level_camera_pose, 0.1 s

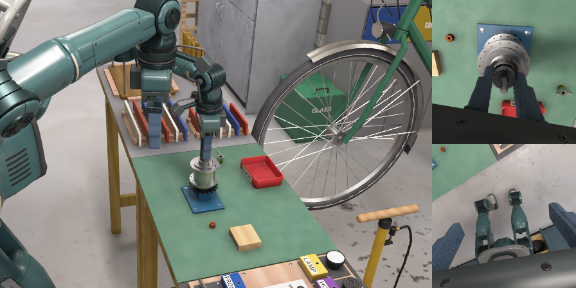R -77 488 859, 0 100 0, 5 0 -100, 110. L 23 747 1192, 0 100 0, -16 0 99, 27. Base. Camera 904, 3 52 85, 100 -7 0
R481622465500600500505500400110 L506687548500600500484500599027 B500500500

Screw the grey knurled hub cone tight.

L506687548500600500530500595016
